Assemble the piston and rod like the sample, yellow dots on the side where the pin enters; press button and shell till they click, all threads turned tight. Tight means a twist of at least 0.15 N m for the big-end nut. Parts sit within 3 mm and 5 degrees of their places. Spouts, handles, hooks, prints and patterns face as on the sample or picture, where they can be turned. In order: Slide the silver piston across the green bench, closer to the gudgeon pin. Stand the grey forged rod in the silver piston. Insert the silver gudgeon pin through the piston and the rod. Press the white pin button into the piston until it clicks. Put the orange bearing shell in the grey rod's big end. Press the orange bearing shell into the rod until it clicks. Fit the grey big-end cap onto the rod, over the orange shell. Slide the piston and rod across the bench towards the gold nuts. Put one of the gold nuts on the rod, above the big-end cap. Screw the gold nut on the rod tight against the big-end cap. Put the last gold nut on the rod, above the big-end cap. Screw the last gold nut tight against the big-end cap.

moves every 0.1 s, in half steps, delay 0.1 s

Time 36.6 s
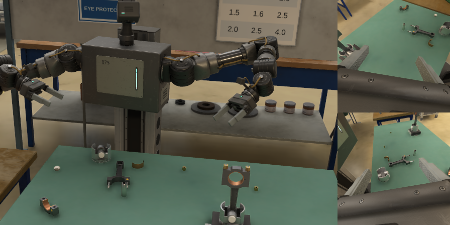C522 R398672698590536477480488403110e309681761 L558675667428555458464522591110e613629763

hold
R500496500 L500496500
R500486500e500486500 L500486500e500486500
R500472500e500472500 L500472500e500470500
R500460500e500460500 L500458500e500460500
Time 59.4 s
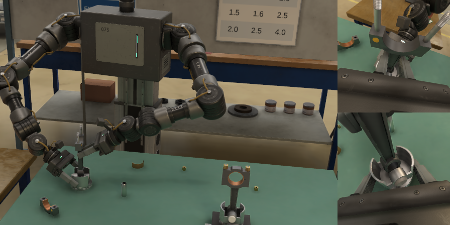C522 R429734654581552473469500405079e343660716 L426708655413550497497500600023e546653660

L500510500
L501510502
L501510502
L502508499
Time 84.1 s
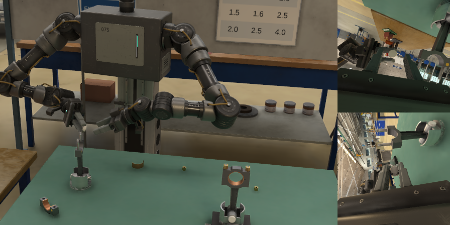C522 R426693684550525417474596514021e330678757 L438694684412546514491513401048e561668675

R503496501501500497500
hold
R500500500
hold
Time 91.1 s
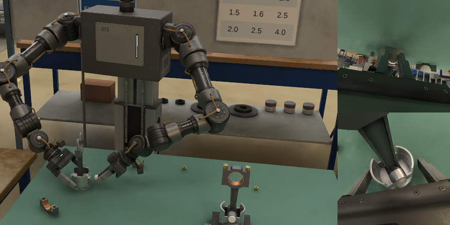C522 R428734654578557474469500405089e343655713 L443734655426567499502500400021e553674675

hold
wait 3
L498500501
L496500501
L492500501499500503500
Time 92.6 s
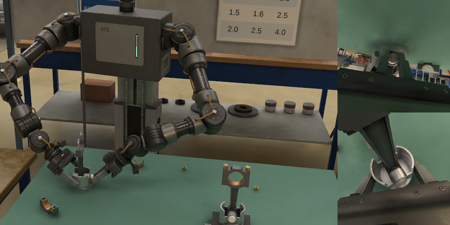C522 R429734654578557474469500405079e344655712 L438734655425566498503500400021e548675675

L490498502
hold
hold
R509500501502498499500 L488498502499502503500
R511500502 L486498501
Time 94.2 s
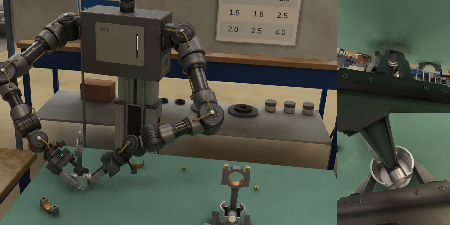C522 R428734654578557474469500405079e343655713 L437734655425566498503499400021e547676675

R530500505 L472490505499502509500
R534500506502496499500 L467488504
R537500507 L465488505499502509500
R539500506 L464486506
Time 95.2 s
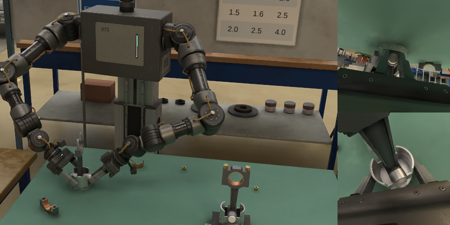C522 R428734654577558474469500405079e343654712 L436734655424565497503499400022e548676675

R511500502501498497500 L488496502
R507500502499500498500 L494498502501500502500
R503500501 L498498501
R500500500
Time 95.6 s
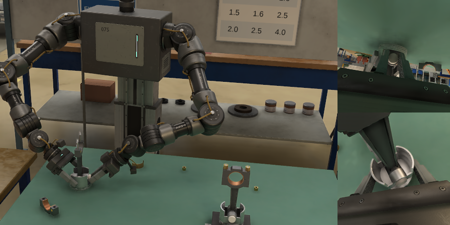C522 R428734654577558474469500405079e343655713 L436734655425566497503500400022e547676675

hold
L498498501
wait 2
L498498501500500500518
hold
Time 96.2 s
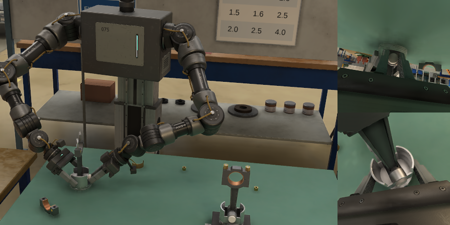C522 R428734654578558475469500405079e343655713 L436734655425566497503500400022e547676675

hold
hold
L500502500
hold
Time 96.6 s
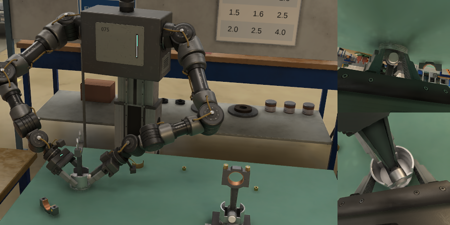C522 R428734654578558475469500405079e343655713 L436734655425566497503500400040e547676675

hold
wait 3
L502500499
hold
hold
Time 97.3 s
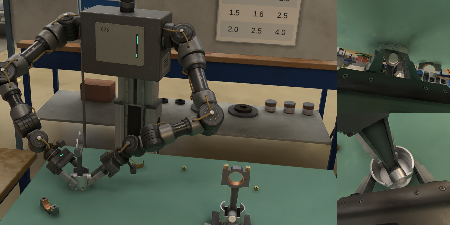C522 R428734654577558475469500405079e343655713 L436734655425566497503500400040e547676675

hold
L506496500
L515492501
L529484502500502500500
L538476504499504498500
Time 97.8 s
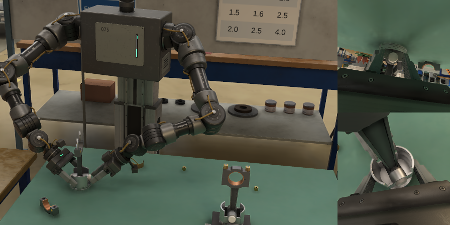C522 R428734654577558475469500405079e343655713 L439732655425566498503500400040e550675675

L546464512495508493500
L551456525491514488500
L552452540486524482500
L549452550482534477534
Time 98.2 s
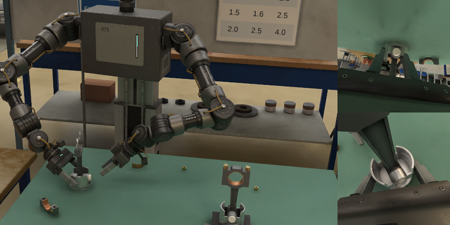C522 R428734654578558475469500405079e343655713 L450724660430572501492494400040e558667673

L548456557481540473500e502438461
L547464561483544472500
L548474563485546472500
L549484565487548471500
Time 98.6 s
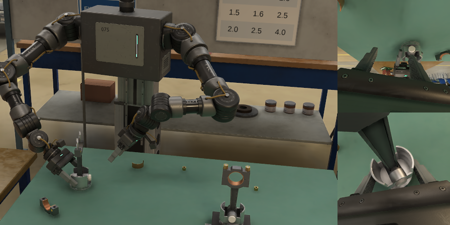C522 R428734654578558475469500405079e343655713 L460716672447584509462485409074e558656665

L549494565489550472500
L548504563492550473500e460462468
L548516563492552475500e455454466
L547524561495552476500e450454466
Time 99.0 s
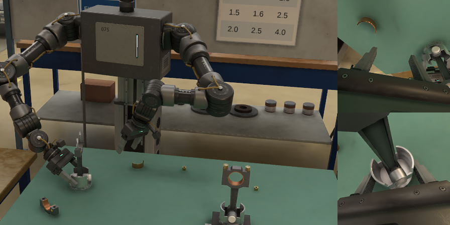C522 R428734654577558475469500405079e343655713 L470716686468593517430489430074e551648659

L543528554498546479500e448462471
L537526546499538481500e451476478
L526520533499528487500e461488487
L517514521501518491500e476494492
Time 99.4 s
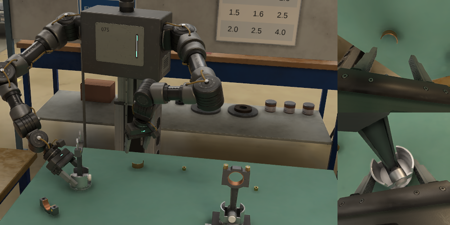C522 R428734654578558475469500405079e343655713 L478722695486596522412498452074e541642655

Le488496496
L503502501
L500500500500500500500
hold
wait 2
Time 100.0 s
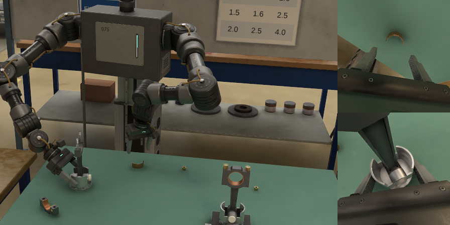C522 R428734654578558475469500405079e343655713 L479723696488597523411500455074e540642654

L499518503
L498538507
L497554510
L497558508
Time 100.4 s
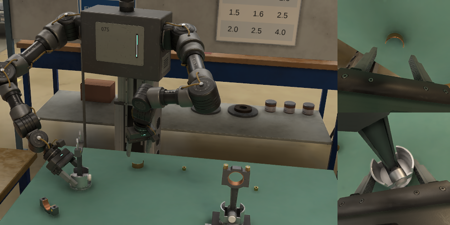C522 R428734654578558474469500405079e343655713 L478729697488597523411500455074e539647656

L498546505
L500528504
hold
hold
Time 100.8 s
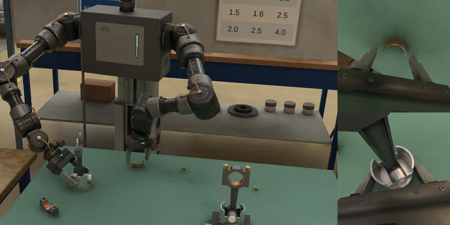C522 R428734654578558474469500405079e343655713 L478736698488597523411500455074e539652658

hold
L500500500500500500461
hold
hold
hold
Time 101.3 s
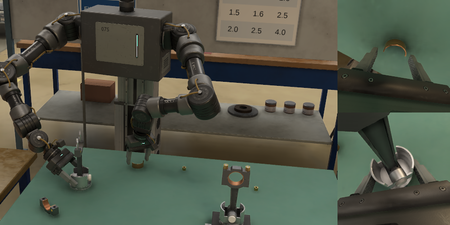C522 R428734654578558475469500405079e343655713 L478736698488597523411500455056e539652658

hold
hold
hold
hold
L497494499
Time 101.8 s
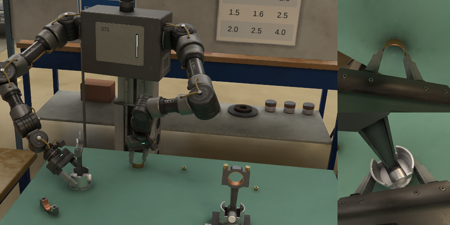C522 R428734654578558474469500405079e343655713 L478736698488597523411500455048e539652658

L497486497501498502500
L491474493500494506500
L484466487501488514500
L472460479505482524500
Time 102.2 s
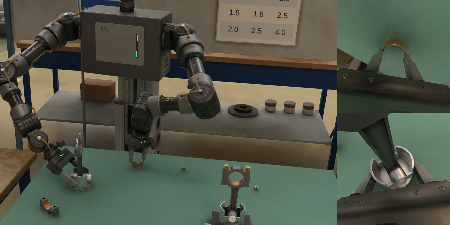C522 R428734654578558475469500405079e343655713 L477732697485596523412497453048e543650658

L463460471508476531500
L456460464509470539500
L451458457510466543500e585506536
L448458454514466546500e578512541
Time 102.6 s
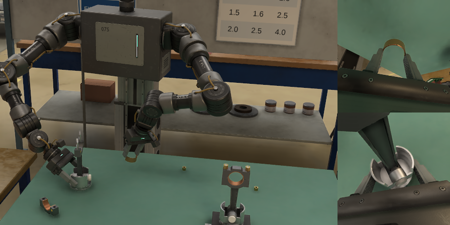C522 R428734654578558475469500405079e343655713 L469724691458588523425481437048e558650663

L448458454516466547500e566518543
L450456453518468547500
L452454454518470547500
L451456452521472548500
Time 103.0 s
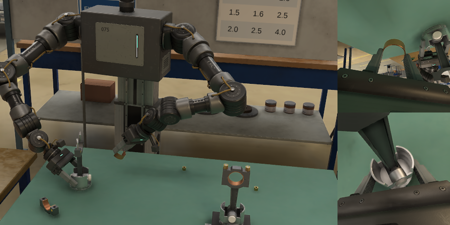C522 R428734654578558474469500405079e343655713 L458715681428567519450469419048e569654671

L451456452523472549500
L452454454523476549500
L455454455525478548500
L457454455526480550500
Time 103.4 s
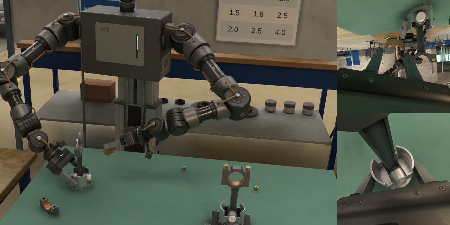C522 R428734654578558474469500405079e343655713 L448705671407536513476472407048e571663677

L457452455528482549500
L458452454528484549500
L461454455527486547500
L465460460523490543500
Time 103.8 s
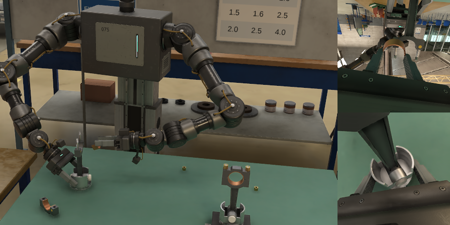C522 R428734654578558474469500405079e343655713 L439695662400500504496486401048e564675683

L472466466519492538500
L480476476513494527500
L488486485509496518500e477520507
L495492493
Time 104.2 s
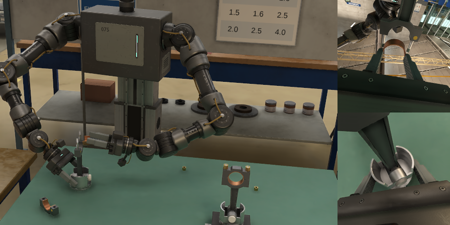C522 R428734654578558474469500405079e343655713 L434689655403476498503498400048e556683686

hold
hold
hold
L494502500
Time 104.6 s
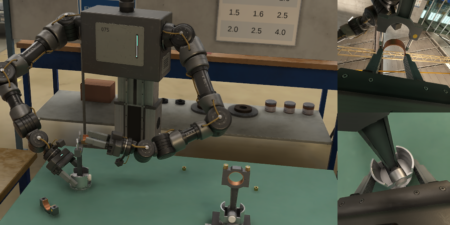C522 R428734654578558474469500405079e343655713 L434689655403474497503500400048e556683685

L487504501499500498500
L478508500499500496500
L474512499498498494500
L478518500
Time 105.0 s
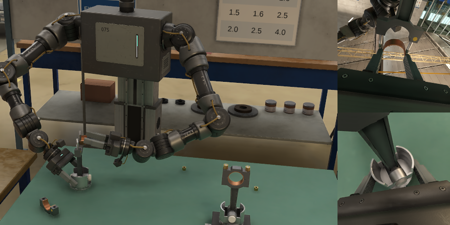C522 R428734654578558474469500405079e343655713 L431690655403476497503499400048e553684685

L487520501499500496500
L494520500
L497516499
L500514500
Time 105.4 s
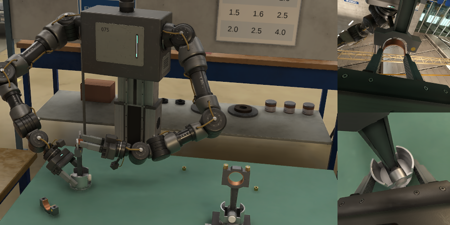C522 R428734654578558474469500405079e343655713 L428694655403478497503498400048e551685685

L500508500500498500510
L500502500500498500508
hold
hold
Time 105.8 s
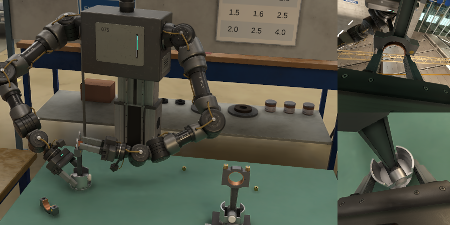C522 R428734654578558474469500405079e343655713 L428695655403477496504498400056e550685685

hold
hold
L501494502
L501488502500500500460
L500488500500500500460
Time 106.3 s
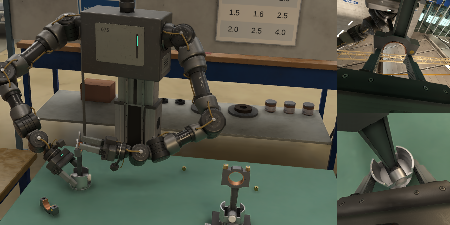C522 R428734654578557474469500405079e343655713 L428694655403477496504498400041e551685685

L500494500500500500460
hold
hold
hold
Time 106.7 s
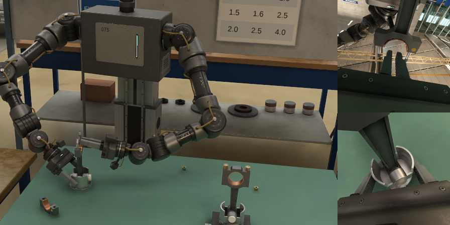C522 R428734654578557474469500405079e343655713 L428693655403477496504498400000e551685685

L500500500499502498500
L497502499500502494500
L497504499502500489500
L494506500502500478500
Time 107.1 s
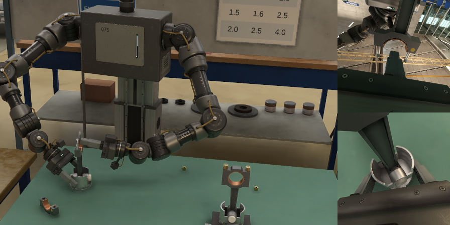C522 R428734654578557474469500405079e343655713 L428694655402482497503499400000e552683684

L492510501502500467500
L492514501503500458500
L494518500503500452500
L496518500502500454500
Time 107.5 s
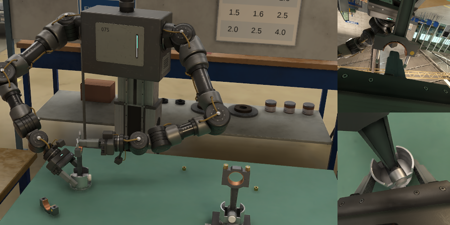C522 R428734654578557474469500405079e343655713 L426696655400509497503499400000e554675677

L497518499501500463500
L498520501501500476500
L498518501501502485500
L498516501e495492491
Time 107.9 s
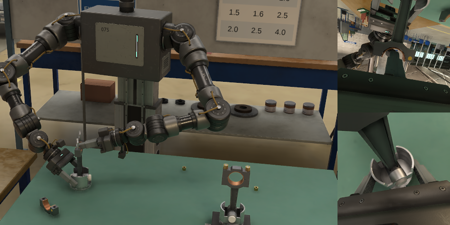C522 R428734654578557474469500405079e343655713 L426700655404529497503499400000e553670672

L500512500e497496497
L501512502
L501514502
L501516502
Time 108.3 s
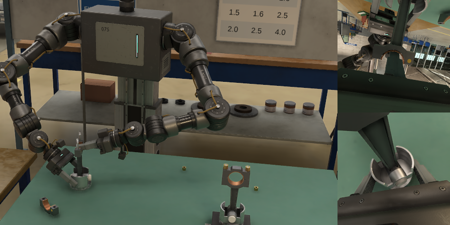C522 R428734654578557474469500405079e343655713 L426701655404528497503499400000e552669672

L501516502
hold
hold
L503518501
L503522501502498495500
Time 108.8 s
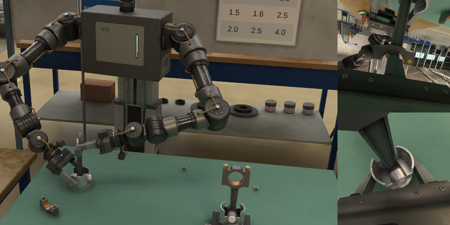C522 R428734654578557474469500405079e343655713 L425701655404528497503499400000e552670672

L503528501
L503530501502500493500
L503534503503500490500
L503536503
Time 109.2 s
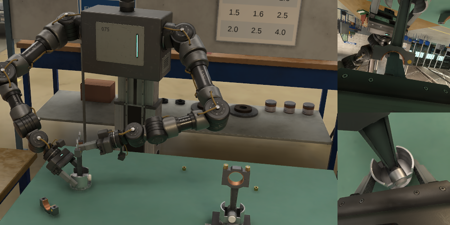C522 R428734654578557474469500405079e343655713 L425701655404527497503499400000e552670672

hold
hold
R499502498
hold
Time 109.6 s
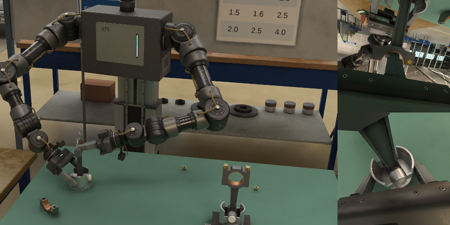C522 R428734654578557474469500405079e343655713 L425701655404527496504499400000e552670672

hold
hold
R499502496
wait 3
R499502496500500500527
hold
hold
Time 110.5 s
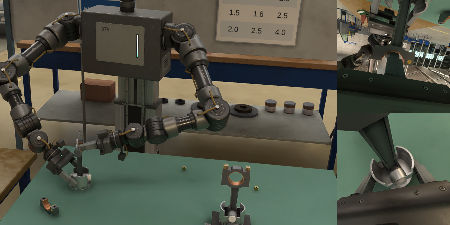C522 R428734654578557474469500405088e343655713 L425701655404527496504499400000e552671672

hold
hold
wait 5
R498504494
hold
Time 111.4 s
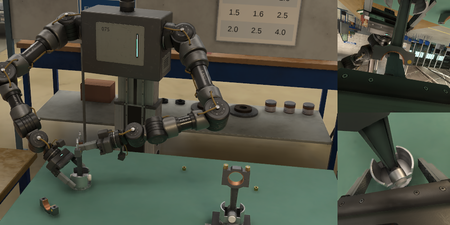C522 R428734654578557474469499405106e343655713 L425701655404527496504499400000e552671672

hold
R499504496
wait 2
R494496500 L503530501503500490500
R487488505 L504520500502500493500
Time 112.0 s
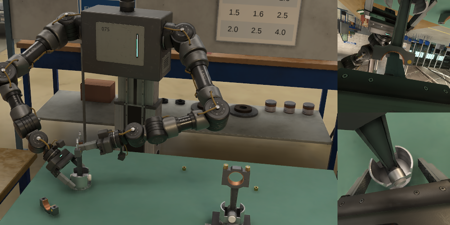C522 R427734654578557474469499405106e343655713 L425701655404527496504499400000e552671672

R473480508 L511506500
R461472511 L520490501501500497500
R452462514502500499500 L534474500498500501500
R449456511502502499500 L546464502494502500500
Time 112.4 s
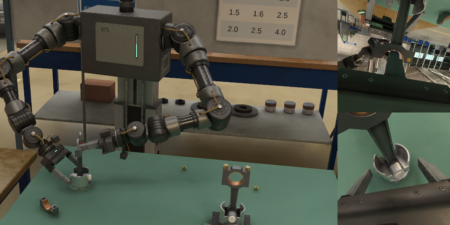C522 R420728656578557474469500405106e336650716 L429699655404527496504499400000e557669673

R451450495500508500500 L555470502485506499500
R455452477499512498460 L559482503473508498500
R457456450499518498460 L559494503457514495500
R462464429499524498460 L555504502445518491540
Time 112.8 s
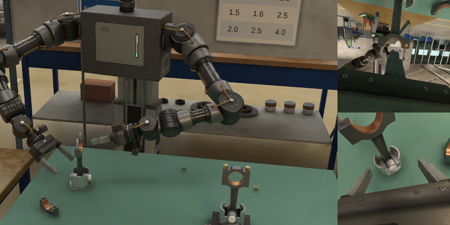C522 R410718652576557468461500408093e329644720 L441694655404529496497479402000e568662675

R462478414497530497460 L549510500436522490540e536468505
R462496408496532495467 L544514502430524491540e532470505
R463520411496532495500 L537516501428524491540
R465538415496530495500 L533520502428526491540
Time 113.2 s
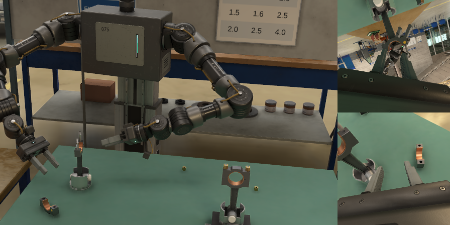C522 R402717633568554451442500419045e332646718 L451697656406533497480436425047e575657676

R471548430498526494500 L528520500430526491540
R476546445498520494500 L523520499430528491540
R486536463497514497500 L518522502430528491529
R491524478497508499500 L513524501430528491500
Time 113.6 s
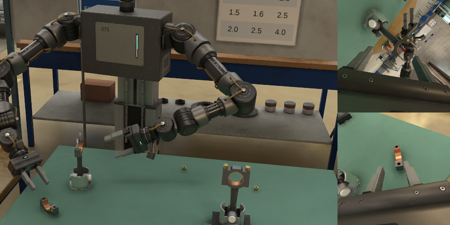C522 R397725621562551440431501428045e340655715 L456701656407538497465411471106e577654677

R496512489 L507524502430530491500
R499506498500502500500 L503526501430532491500e491494488
L496528500432532492500e486496486
L491530499431532493500e482500486
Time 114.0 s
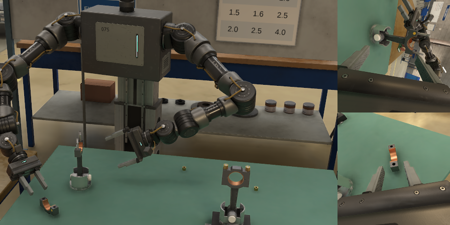C522 R396727620561550439429501429045e342657715 L457707656409542498459412525106e576654675

L485530499431532493500e478506487
R500500500 L483532500432532490500
L478534500432534490500
L472534500434536491500
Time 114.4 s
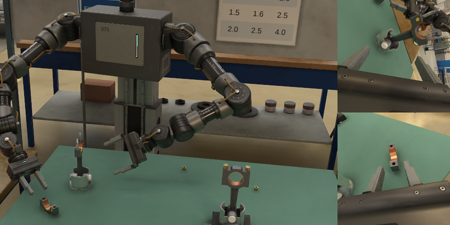C522 R396727620561550439429501429045e342657715 L453713656411546497467440572106e570655672

L465536499432536492500
L461536498434536491500
L463534499443532492500
L468528500452528493500
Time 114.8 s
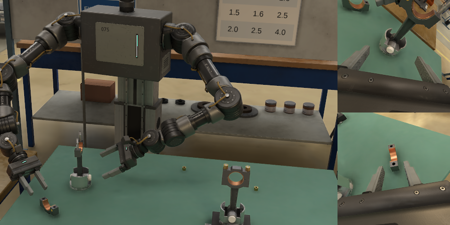C522 R396727620561550439429501429045e342657715 L445721655413550498487481597106e561658668

L477522501464520495500
L483512500477512496500
L494506500489506498500
L497502499
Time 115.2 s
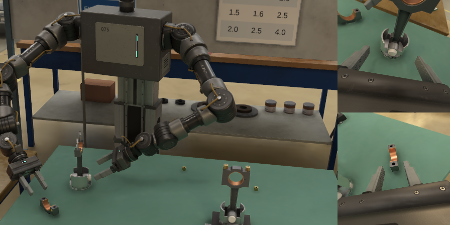C522 R396727620561550439429501429045e342657715 L442724655414552497497500600106e556659666

hold
hold
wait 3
R501498504
hold
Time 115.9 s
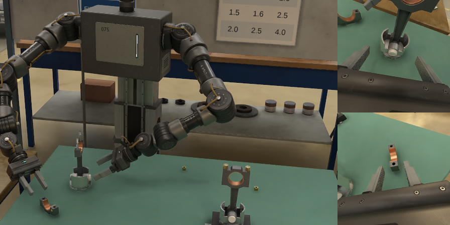C522 R396727620561550439429501429045e342657715 L442724655414552497497500600106e556659666

hold
hold
R505508496 L489506500
R511518489498500501500 L474514499
